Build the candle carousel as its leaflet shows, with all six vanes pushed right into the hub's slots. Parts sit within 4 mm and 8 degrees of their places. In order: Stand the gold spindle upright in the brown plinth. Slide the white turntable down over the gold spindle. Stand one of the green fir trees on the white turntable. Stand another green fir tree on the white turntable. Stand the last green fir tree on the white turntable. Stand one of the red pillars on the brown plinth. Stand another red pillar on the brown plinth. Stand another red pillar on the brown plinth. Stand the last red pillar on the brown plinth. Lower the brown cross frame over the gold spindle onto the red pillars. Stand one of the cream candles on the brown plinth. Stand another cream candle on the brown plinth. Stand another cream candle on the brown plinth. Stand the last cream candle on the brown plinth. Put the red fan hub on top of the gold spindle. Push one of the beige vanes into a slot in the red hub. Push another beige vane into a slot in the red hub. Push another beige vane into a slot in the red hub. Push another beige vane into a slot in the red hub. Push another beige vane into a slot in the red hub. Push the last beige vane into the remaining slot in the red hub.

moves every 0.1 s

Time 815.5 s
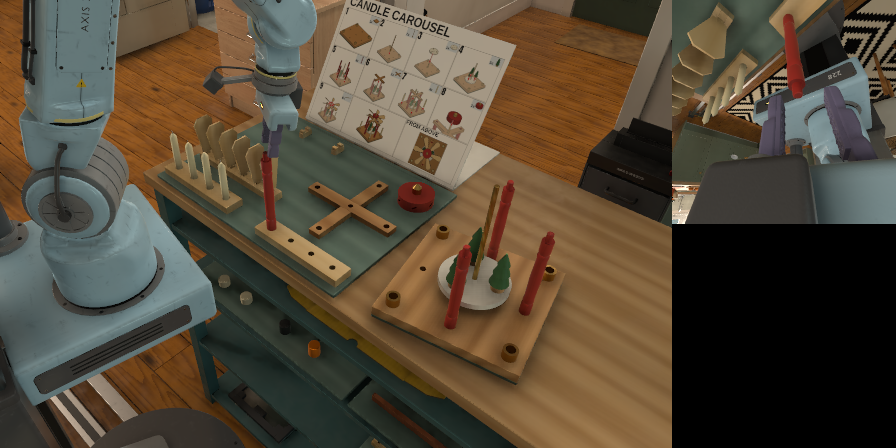C540 R474628452484599495531500405034e441520415

R498510500
R497520499
R496526499
R496527498
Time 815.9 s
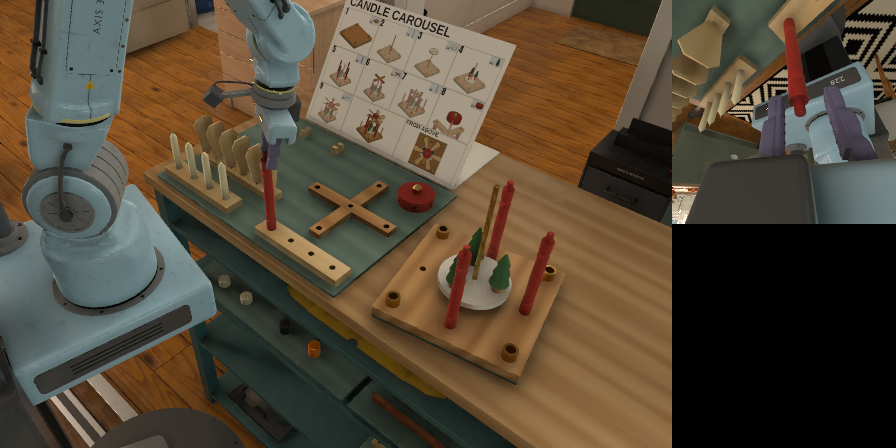C540 R473634452484599495531500405034e447522417

R497520497
R498513496
R499506497
R500502499
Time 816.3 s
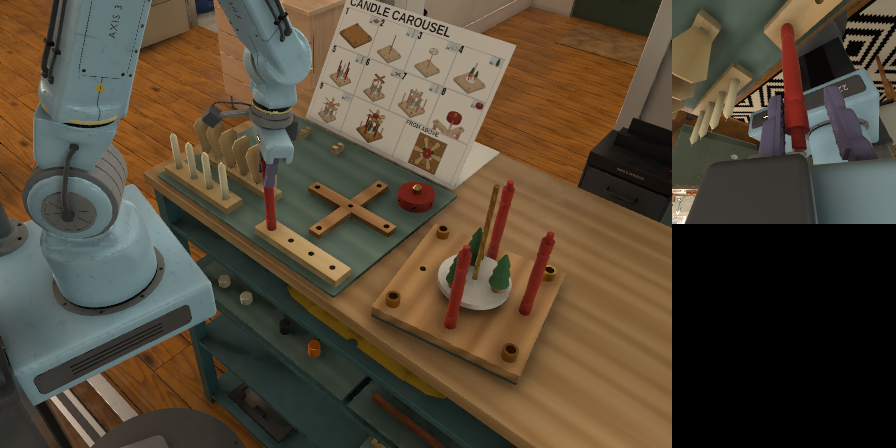C540 R472642451484599495531500405034e452524418

hold
R500500500500501500466
hold
hold
